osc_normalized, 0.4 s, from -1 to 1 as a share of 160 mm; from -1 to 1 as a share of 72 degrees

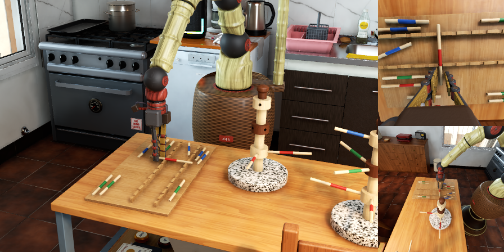R 592 -184 40, 1 0 -100, 99 -10 1, 20. Base. Camera 2093 287 795, -90 -21 -38, -23 97 0

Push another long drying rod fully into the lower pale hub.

[0.000, 0.000, 0.000, 0.000, 0.000, 0.000, 1.00, 0.000, 0.000, 0.000]
